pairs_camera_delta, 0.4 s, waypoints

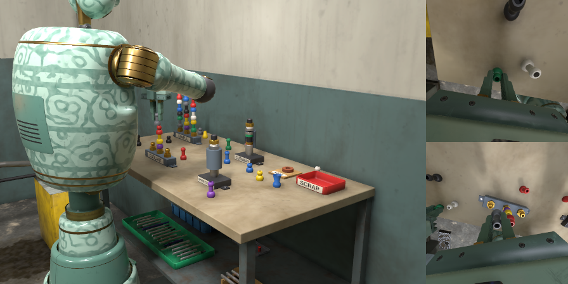R -220 -97 1697, 1 97 24, 91 9 -41, 18. L -425 5 1847, 0 97 25, 57 20 -79, 18. Base. Camera 1347, -1 -97 -25

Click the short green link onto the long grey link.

R: position x=-19 y=+40 z=+17 rotation rx=+0.4 ry=-0.1 rz=+0.2 grip=-18 | L: position x=+0 y=+0 z=+0 rotation rx=+0.0 ry=-0.1 rz=+0.1 grip=-17
